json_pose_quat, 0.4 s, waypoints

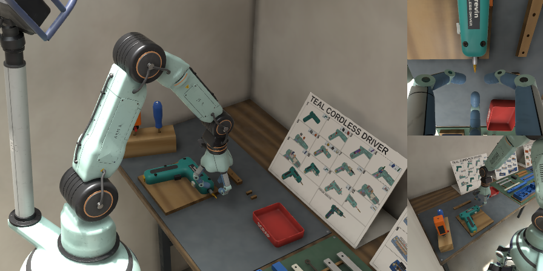R 360 -117 67, 1 0 -100, 63 -77 0, 37, tips 0 -26 134, 23 13 135, -23 13 135. Base. Camera -714 -932 1263, 63 50 -59, 63 -78 0
{"arm": {"position": [0.360, -0.117, 0.067], "rotation": [0.001, 0.941, 0.337, 0.004], "gripper": 0.037, "thumb": [0.000, -0.026, 0.134], "index": [0.023, 0.013, 0.135], "middle": [-0.023, 0.013, 0.135]}, "base": [0.000, 0.000, 0.000]}

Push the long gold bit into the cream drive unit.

{"arm": {"position": [0.355, -0.126, 0.130], "rotation": [0.001, 0.941, 0.337, 0.003], "gripper": 0.088, "thumb": [0.000, -0.051, 0.146], "index": [0.045, 0.027, 0.146], "middle": [-0.045, 0.027, 0.146]}, "base": [0.000, 0.000, 0.001]}
